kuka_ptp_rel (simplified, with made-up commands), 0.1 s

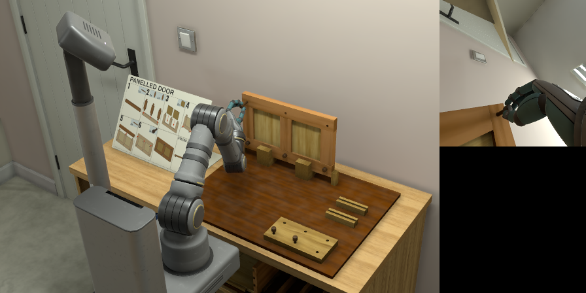R joints -12 43 2 108 -16 -96 -42, 600 189 228, 99 8 10, -13 62 77, 7, tips 13 31 104, 20 50 105, 6 49 104. Torso joints 574. Base. Camera -887 -927 1269, 65 53 -54, 60 -80 -6

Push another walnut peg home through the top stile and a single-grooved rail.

PTP_REL {A1 0.48, A2 1.62, A3 1.89, A4 -1.48, A5 2.04, A6 -1.26, A7 2.02}
GRIP(0.0)
